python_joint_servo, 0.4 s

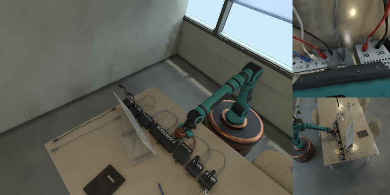R joints -1 20 96 6 34 -11, 934 34 789, 49 7 -87, -15 99 0, 22. Base. Camera 1573 468 1929, -42 -57 -71, -84 53 7
arm.servo_j([-0.024, 0.348, 1.669, 0.107, 0.602, -0.200])
arm.gripper.move(0.022)
base.move(0.000, 0.000, 0.000)

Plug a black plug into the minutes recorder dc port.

arm.servo_j([-0.009, 0.319, 1.643, 0.089, 0.658, -0.172])
